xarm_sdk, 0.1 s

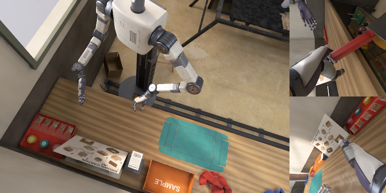R 486 -77 985, -7 100 -5, 94 5 -34, 29, tips 55 104 75, 27 144 97, 4 153 102, -17 145 98, -40 123 85. L 320 241 839, 61 37 -71, -51 86 0, 33, tips 19 -23 124, 23 -72 126, 4 -69 125, -14 -67 122, -28 -65 109. Base. Camera 707 499 2241, -33 -19 -92, -61 79 6
right.set_servo_cartesian([485.8, -76.9, 985.2, -98.1, -70.0, 11.6])
right.set_gripper_position(260)
right.move_thumb(55.1, 104.0, 74.5)
right.move_index(26.6, 143.5, 96.8)
right.move_middle(4.4, 153.3, 101.8)
right.move_ring(-17.3, 145.0, 97.6)
right.move_little(-39.8, 122.7, 84.9)
left.set_servo_cartesian([320.2, 241.5, 839.5, 179.7, 45.2, -149.4])
left.set_gripper_position(292)
left.move_thumb(19.0, -22.6, 124.1)
left.move_index(22.8, -72.0, 125.8)
left.move_middle(4.2, -69.1, 125.5)
left.move_ring(-14.1, -67.5, 122.0)
left.move_little(-28.2, -65.5, 109.4)
base.move(0.0, 0.0, 0.0)

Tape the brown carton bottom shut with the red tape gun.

right.set_servo_cartesian([486.0, -76.9, 985.1, -98.1, -70.0, 11.6])
right.move_thumb(55.0, 104.0, 74.5)
right.move_index(26.8, 143.2, 97.1)
right.move_middle(4.5, 153.3, 101.9)
right.move_ring(-17.2, 144.3, 97.9)
right.move_little(-40.2, 123.1, 84.5)
left.set_servo_cartesian([322.2, 242.5, 840.2, 179.7, 45.3, -149.3])
left.set_gripper_position(409)
left.move_thumb(15.4, -16.3, 124.0)
left.move_index(21.7, -76.8, 125.3)
left.move_middle(4.3, -76.4, 125.2)
left.move_ring(-12.9, -75.4, 121.9)
left.move_little(-27.5, -78.3, 109.3)
base.move(0.1, -0.1, 0.0)
